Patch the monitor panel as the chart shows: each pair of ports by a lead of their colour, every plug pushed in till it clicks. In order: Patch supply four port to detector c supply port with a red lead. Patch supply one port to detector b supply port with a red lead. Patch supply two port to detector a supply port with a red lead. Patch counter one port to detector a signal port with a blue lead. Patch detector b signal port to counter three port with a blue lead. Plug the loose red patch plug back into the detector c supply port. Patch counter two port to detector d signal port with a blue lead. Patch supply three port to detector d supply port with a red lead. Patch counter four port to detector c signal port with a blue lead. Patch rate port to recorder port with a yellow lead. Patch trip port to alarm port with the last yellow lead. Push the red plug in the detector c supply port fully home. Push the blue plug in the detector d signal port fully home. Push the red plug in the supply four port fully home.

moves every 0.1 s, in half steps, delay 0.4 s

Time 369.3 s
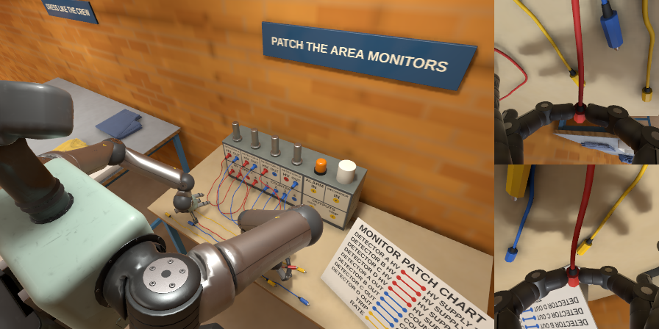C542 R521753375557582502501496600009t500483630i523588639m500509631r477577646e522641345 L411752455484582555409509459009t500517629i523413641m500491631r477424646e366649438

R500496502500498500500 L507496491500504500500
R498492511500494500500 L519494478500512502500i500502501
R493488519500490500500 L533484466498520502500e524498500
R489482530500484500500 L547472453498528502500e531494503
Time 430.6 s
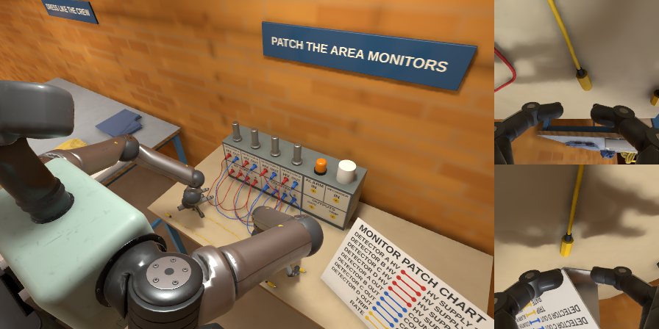C542 R530757381558581498521487597026t500477629i523601631m500521631r477600632e522646341 L411757463472582550415503447027t500523629i523397629m500479631r477399631e379646438

R495524497 L498518498507490491500
R495530497500498500500 L497528496507488491500
R498530498 L499532496507488491500
R498526498 L500528498
R498522498500500500500 L500524498502498498500e515510491
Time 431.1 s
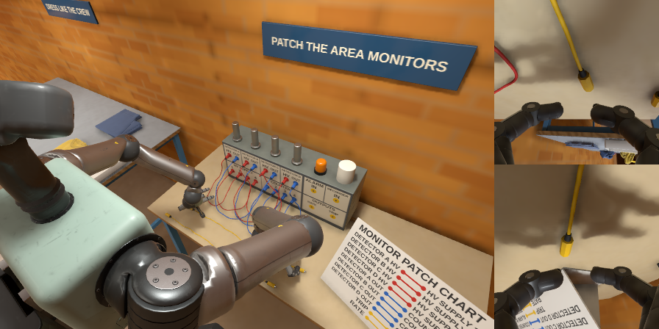C542 R531758381558581498521487597026t500477629i523601631m500521631r477600632e522647341 L411758463472582550416505445027t500523629i523397629m500479631r477399631e379646438

R499518496 L500518498
R500512498 L499514496
R499506496 L497508496
R498504498500500500500
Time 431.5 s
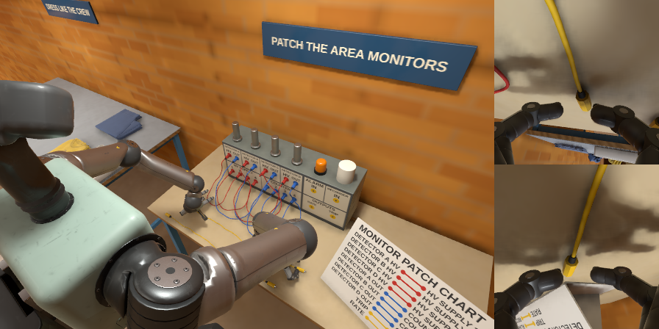C542 R530765381558581498520488597026t500477629i523601631m500521631r477600632e519651342 L411765463473581551421512439027t500523629i523397629m500479631r477399631e379651435

hold
Rt500499501
Rt500500501i500502498m500498499r500503497 Lt500499501m500502500r500498498
R496504501t500504501m500494500 L503504495t500496501m500505500
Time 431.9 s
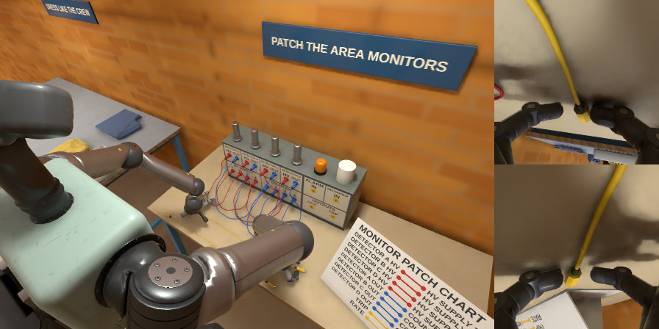C542 R530767381558581498520488597026t500478628i523601631m500521631r477600632e517652342 L410768463473581552422512439026t500522628i523397629m500479631r477399631e381651435

R494506501 Lm500505500
Ri500502498m500495500 L503504495t500496501m500505500r500498498
Rt500503501m500495500 Lm500505500
R496506503m500495500 Lt500497501m500505500
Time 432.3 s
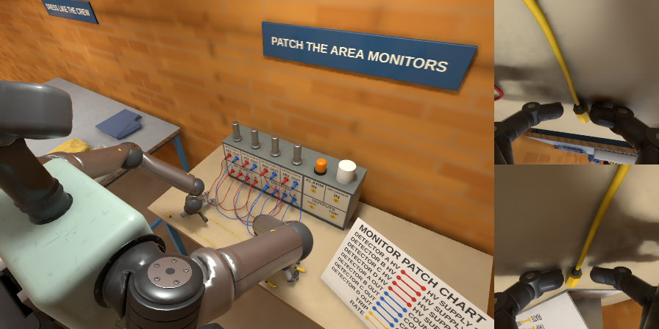C542 R530768381558581498520489597025t500478628i523601631m500521631r477599632e517652342 L410768463473581552421512439024t500522628i523397629m500480631r477399631e381652435

Rt500503501m500495500 Lm500505500
Rt500503501m500495500 Lt500496500m500505500
Rt500504501m500499500 Lt500500499m500501499
Rt500501500i500502498m500498498r500503497 Lt500498498i500502502m500504497r500499499
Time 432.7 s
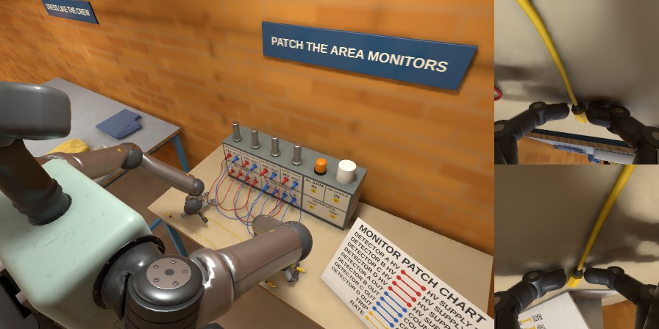C542 R530768380558581497520489597016t500481628i523600631m500514631r477599632e517653342 L410768463473581552421512439015t500519629i523397629m500486631r477400632e381652434

Rt500502499i500500499m500495496r500501499 Lt500497498i500506505m500506496r500502502
Rt500504498i500497503m500491495r500498502 L504504497t500496498m500507496r500505504
Ri500494505m500492496r500495504 Lt500495499i500506505m500507497r500507505
Rt500505499i500493505m500493498r500494504 Li500506505r500507505
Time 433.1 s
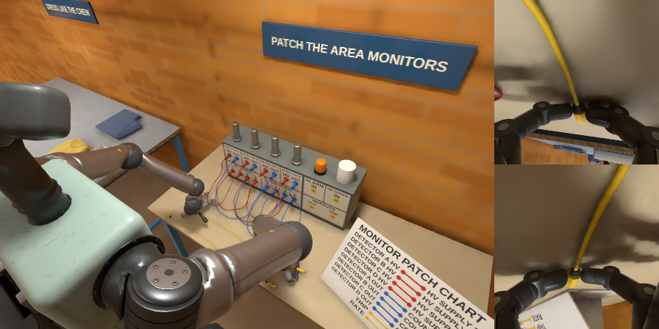C542 R530768380558581497520489597012t500482629i523600631m500511631r477599632e517653342 L410768463473581552421512439012t500518629i523398629m500489631r477400632e381652434

Ri500492506r500494504 Li500506505r500507505
Rt500507498m500492497r500496503 Lt500493498i500506505m500508497r500507504
Rt500512494m500485490r500495503 Lt500488494i500506505m500515491r500504502
Rt500518490m500477483r500496502 Lt500483490m500524482r500502501
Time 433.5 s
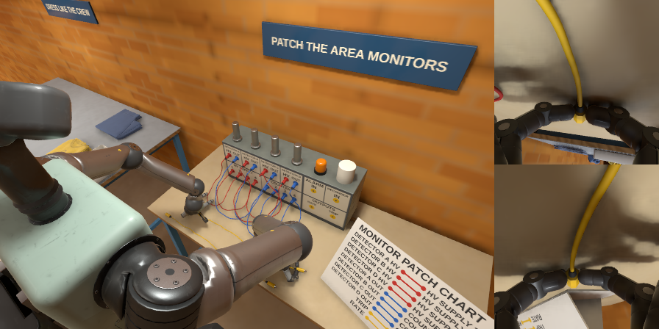C542 R530768380558581498520489597010t500482628i523598633m500509629r477595636e517653342 L411768463473581552421512439010t500518628i523402633m500491629r477407637e381652434

Ri500494505r500498501 Lt500482490i500506504m500525482r500504502
Rt500519489m500476482r500496502 Li500506505r500506503
R498498500t500518489i500493505r500495503 L500496498t500482489m500525481
R496490499m500475482e501490506 L501488496t500481489i500507505r500505502
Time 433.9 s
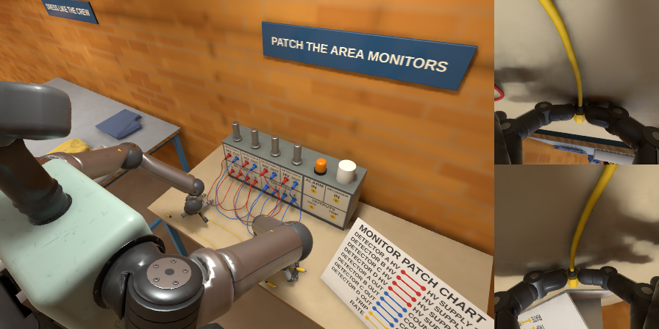C542 R530768381558581498520488597009t500482628i523596635m500509630r477588640e517652342 L411768463473581552421513439009t500517628i523404635m500491630r477414641e381652434

R493474495498496500500m500475481r500496502 L501474494500504502500t500481488i500505504m500526480r500504502
R489460496498488500500 L500458488500512502500
R483444497500478498500t500517489m500476482r500498501 L503442481500522500500t500482488m500526481r500502501
R479436498500470498500t500513492i500500499m500481487r500497501 L506436477500530500500t500486491i500501500m500521486r500503501
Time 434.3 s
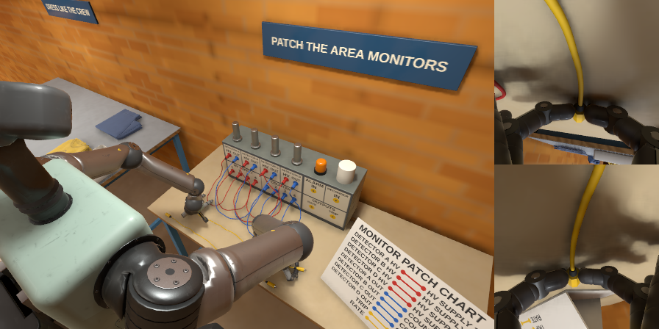C542 R529767381558581499520487597009t500483629i523593637m500509631r477584643e517652342 L411767463474581552422513439009t500517629i523407637m500491630r477419643e381652435

R480440499500472500500t500510494m500486492r500496502 L507442481500528500500t500489494i500502501m500516491r500504501e479458522
R484454499500478500500t500511493m500484490r500497501 L505454485500522502500t500488493i500503501m500518489r500502501
R492474499500488500500r500497501e509478503 L505474491500512502500i500505502
R498490500500496500500t500509495m500487493 L501490496500504500500t500490494i500505502m500514491r500499500
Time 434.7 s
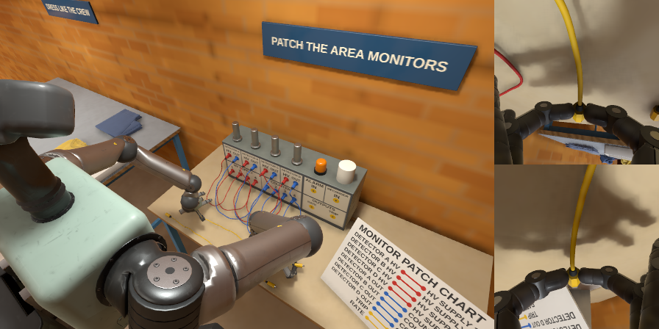C542 R526758381558581505508488599009t500483629i523587641m500509631r477581644e522647341 L412758460480581554415513449008t500516630i523412640m500490631r477422645e376647438

Ri500505497r500500499 Li500506503r500499499
Rr500501499 Li500505503
hold
R499498496 L501498496
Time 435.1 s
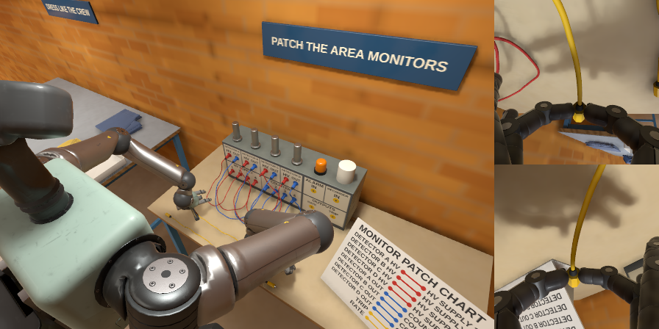C542 R524750381557581513494488599009t500483629i523583644m500509631r477576646e527639340 L413750458487581557408512462008t500516630i523417643m500490631r477424646e373640441

R501490494500496500500 L515498491500506500500
R502478489500494500500 L530498485500514502500i500499499r500499500
R505464485498490498500 L555496476500526502500
R506450479498484498500 L575494467498534502500e546494496
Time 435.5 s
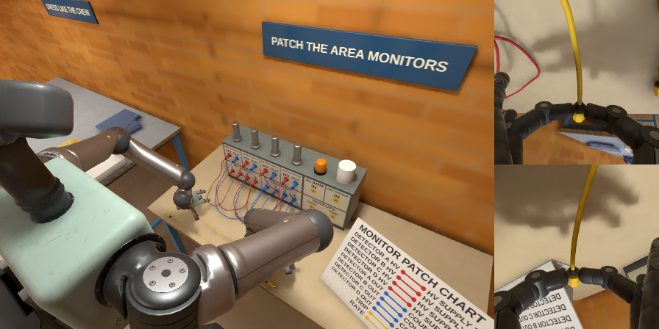C542 R524750381557581513494488599009t500483629i523586642m500509631r477576645e527639340 L413750458487581557409512461008t500516630i523422645m500490631r477424645e372639442

R507436472498480500500 L590492460498540502500i500501500e556488496
R507426468498478500500 L600492454498544502500e560486494
R508422466498478498500t500511493i500503498m500485491r500501500 L600490454498544502500t500488493i500501500m500517489e559484492
R508420466496476499500t500513492m500483489 L600492456498546502500t500489493e559482490
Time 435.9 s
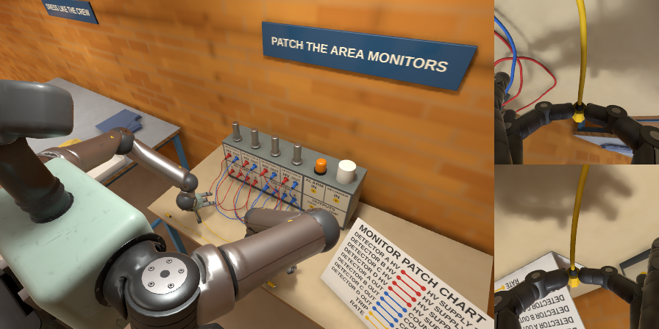C542 R524744379556581516488489599009t500483629i523586642m500509631r477577645e530636338 L422749454494581558404511475008t500516630i523422645m500490631r477423645e376640441

R509420468496476499500t500514491m500480487 L600492456500546502500e561480487
R507420468498476498500t500516490m500478485 L600492456500546502500t500487492m500519487e554486484
R506420466498476498500t500517488m500476482 L600492456498546502500t500485491m500522485e540494485
R509422468498476498500t500518487m500475481 L598492457498546502500t500484489m500524482
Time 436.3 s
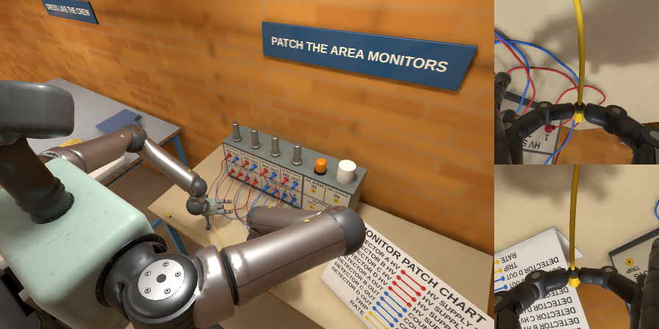C542 R526728373553581524472490595009t500483629i523586642m500509631r477577645e538624330 L444748445511582556401509506008t500516630i523423645m500490631r477423645e388637440

R505432473498480498500e517452422 L592492458500542502500t500482488m500526480e536500484
R504442477498484498500 L583492463500538502500t500481487m500527479e532500484
R501458484498488498500t500517488i500502499m500476483 L560496473500530500500e528496487
R500472490498492498500t500515489m500478485r500499500e505500459 L540494485500520500500
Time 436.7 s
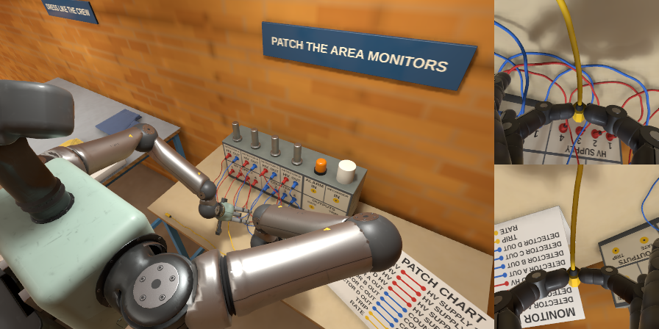C542 R528711366548582532454492589009t500483629i523587642m500509631r477578645e546611315 L466747436527583549408507539008t500516630i523423645m500490631r477423645e400634437

R497486496t500512492i500500499m500483490r500497501e502508477 L519496491t500483488m500526480
R498494498t500509494i500499500m500488493e501502492 L504498497t500486491i500502501m500521485r500502501e502500500
Ri500499501r500500501 L496500499500502498500t500489494i500503502m500516490r500504502e496506503
Ri500495503r500501500 Lt500490494i500502501m500515491r500502501
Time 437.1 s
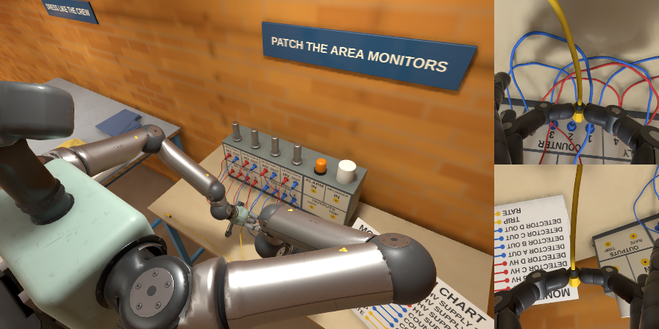C542 R529701362545582536444494583008t500483629i523587641m500509631r477578645e548602299 L483746428537583542421505561008t500516630i523423645m500490631r477423645e407634433

Ri500496502 Li500499500r500499500
R496498499i500499500r500501499
Ri500499500
Ri500498501 L496500499
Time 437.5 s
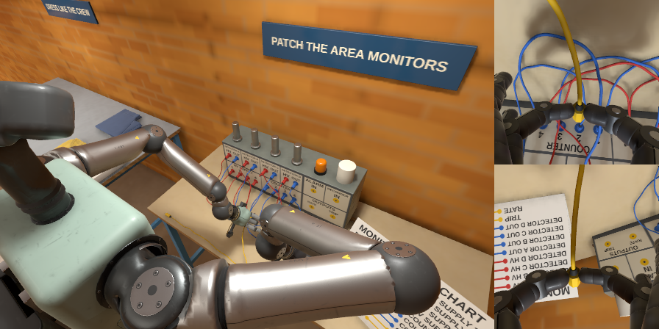C542 R530700361545582536444495583009t500483629i523587641m500510631r477576646e549603296 L485746428539583540423505564008t500516630i523424646m500490631r477425646e409633432

hold
Ri500497501
hold
hold
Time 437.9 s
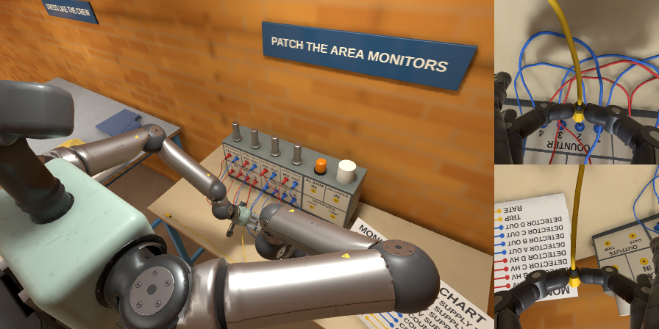C542 R530699361545582536444495583009t500483629i523583643m500510631r477577645e549603296 L485746428539583540423505564008t500516630i523423646m500490631r477423646e409633433

Ri500498501 B500498500
B503489500
L498498498 B506477500
B509464500
B512455500
